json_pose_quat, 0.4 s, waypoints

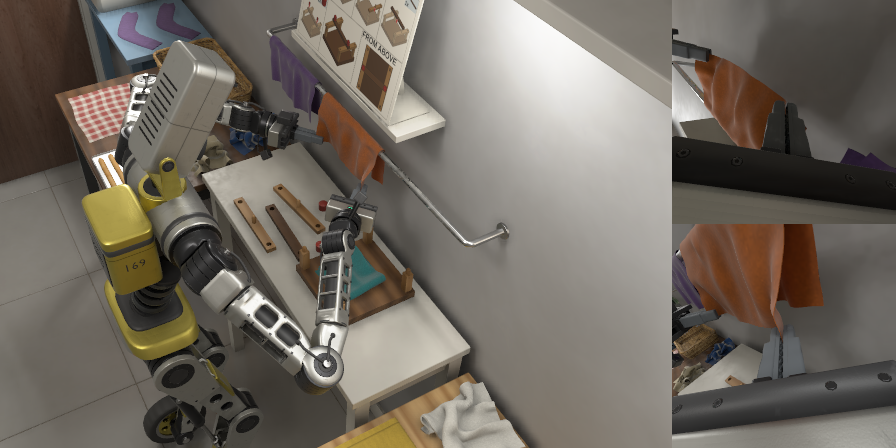R 487 -95 271, 71 70 -9, 69 -71 -10, 2. L 489 122 274, 70 -71 -9, 71 70 -9, 2. Base. Camera -246 -1232 1485, 36 61 -70, 87 -49 1
{"right": {"position": [0.487, -0.095, 0.271], "rotation": [0.286, -0.695, -0.247, -0.612], "gripper": 0.002}, "left": {"position": [0.489, 0.122, 0.274], "rotation": [0.609, 0.255, 0.693, -0.289], "gripper": 0.002}, "base": [0.000, 0.000, 0.000]}

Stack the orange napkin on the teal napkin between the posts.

{"right": {"position": [0.420, -0.096, 0.331], "rotation": [0.334, -0.817, -0.176, -0.436], "gripper": 0.000}, "left": {"position": [0.423, 0.125, 0.330], "rotation": [0.438, 0.182, 0.812, -0.340], "gripper": 0.000}}
